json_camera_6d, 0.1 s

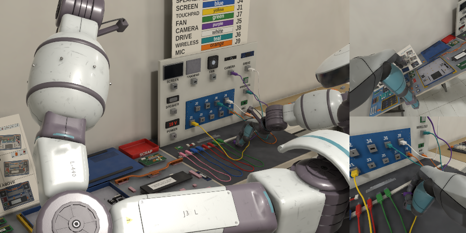R 261 113 2089, -58 72 38, 17 -35 92, 0, tips 25 43 133, 27 70 135, 9 54 91. L -247 -40 1167, -1 93 38, 63 30 -72, 119, tips 21 14 152, 30 -130 154, 6 -130 154. Base. Camera 887, 1 -93 -38
{"right": {"position": [0.261, 0.113, 2.089], "rotation": [-0.797, -0.599, -0.080, 0.167, -0.346, 0.923], "gripper": 0.000, "thumb": [0.025, 0.043, 0.133], "index": [0.027, 0.070, 0.135], "middle": [0.009, 0.054, 0.091]}, "left": {"position": [-0.247, -0.040, 1.167], "rotation": [0.780, -0.226, 0.584, 0.626, 0.301, -0.719], "gripper": 0.119, "thumb": [0.021, 0.014, 0.152], "index": [0.030, -0.130, 0.154], "middle": [0.006, -0.130, 0.154]}, "base": [0.000, 0.000, 0.000]}

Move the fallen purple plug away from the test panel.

{"right": {"position": [0.261, 0.113, 2.089], "rotation": [-0.796, -0.600, -0.080, 0.167, -0.345, 0.923], "gripper": 0.000, "thumb": [0.025, 0.048, 0.131], "index": [0.028, 0.065, 0.132], "middle": [0.009, 0.054, 0.087]}, "left": {"position": [-0.247, -0.040, 1.167], "rotation": [0.780, -0.225, 0.584, 0.626, 0.302, -0.719], "gripper": 0.119, "thumb": [0.021, 0.014, 0.152], "index": [0.030, -0.130, 0.154], "middle": [0.006, -0.130, 0.154]}, "base": [0.000, 0.000, 0.000]}
